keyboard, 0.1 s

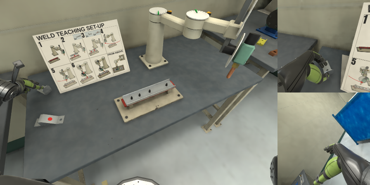R 517 137 195, 71 8 70, 70 -11 -71, 96, tips 15 -12 123, 21 106 124, 4 106 125, -13 107 122, -28 104 102. L -507 508 468, 26 82 51, 89 0 -46, 22, tips 15 -28 124, 24 -65 126, 6 -65 126, -10 -40 66, -22 -39 59. Base. Head 10 50. Camera 585, 0 77 64, 100 0 0

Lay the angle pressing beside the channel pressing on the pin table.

L> d2 f9 w4
